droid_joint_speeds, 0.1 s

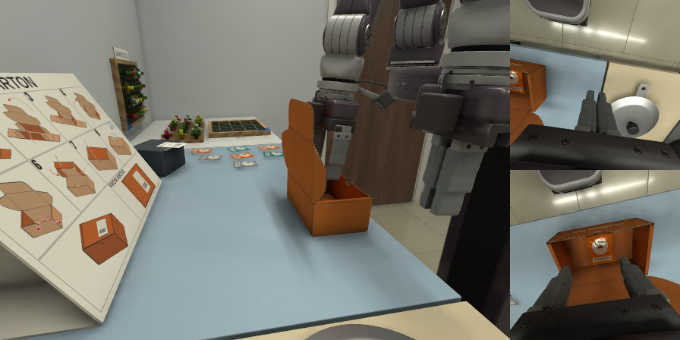R joints -37 33 38 77 -9 26 46, 422 70 92, 12 1 -99, 1 100 1, 78. L joints 19 37 3 127 8 9 -28, 380 296 121, 7 0 -100, 2 100 0, 6. Torso joints 711. Base. Camera 629 530 258, -16 -93 -34, -99 17 -2

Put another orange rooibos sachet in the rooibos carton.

[0.50, -0.36, 0.15, 0.44, 0.13, -0.21, -0.75, 0.17, 0.00, 0.00, 0.00, 0.00, 0.01, 0.00, -0.01, 0.91, 0.000, 0.000, 0.000, 0.00]
